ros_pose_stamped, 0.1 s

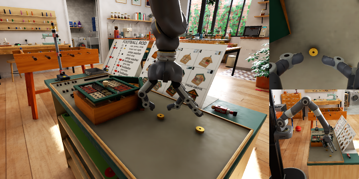R 588 -78 55, 0 1 -100, 57 -82 0, 41, tips 0 -37 163, 30 120 161, 0 28 160, -30 121 160. Camera 186 -328 309, 67 65 -36, 69 -72 0
pose: {position: {x: 0.5883, y: -0.0782, z: 0.0552}, orientation: {x: -0.954, y: -0.299, z: -0.001, w: 0.003}}
gripper: {position: 0.0414}
thumb: {thumb_x: 0.0000, thumb_y: -0.0370, thumb_z: 0.1626}
index: {index_x: 0.0303, index_y: 0.1201, index_z: 0.1611}
middle: {middle_x: 0.0000, middle_y: 0.0277, middle_z: 0.1596}
ring: {ring_x: -0.0303, ring_y: 0.1210, ring_z: 0.1603}

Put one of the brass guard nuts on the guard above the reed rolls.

pose: {position: {x: 0.5877, y: -0.0784, z: 0.0519}, orientation: {x: -0.954, y: -0.299, z: 0.002, w: 0.002}}
gripper: {position: 0.0408}
thumb: {thumb_x: 0.0000, thumb_y: -0.0336, thumb_z: 0.1581}
index: {index_x: 0.0303, index_y: 0.1247, index_z: 0.1565}
middle: {middle_x: 0.0000, middle_y: 0.0295, middle_z: 0.1604}
ring: {ring_x: -0.0303, ring_y: 0.1248, ring_z: 0.1569}
